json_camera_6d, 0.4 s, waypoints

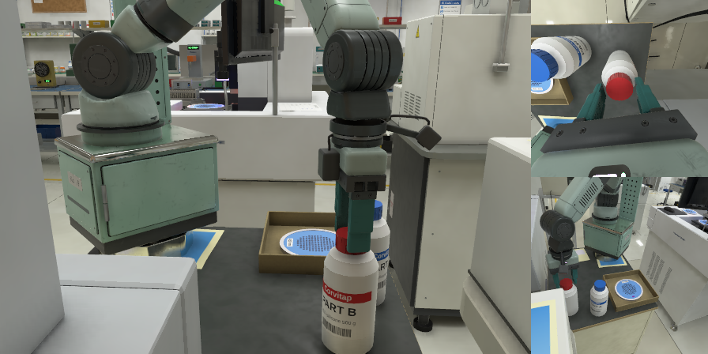R 116 75 595, 0 96 28, 9 28 -95, 53. Camera 410, -1 -96 -28
{"arm": {"position": [0.116, 0.075, 0.595], "rotation": [0.996, -0.029, 0.088, 0.093, 0.283, -0.955], "gripper": 0.053}}

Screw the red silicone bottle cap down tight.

{"arm": {"position": [0.117, 0.060, 0.590], "rotation": [0.994, -0.036, 0.104, 0.110, 0.281, -0.953], "gripper": 0.030}}
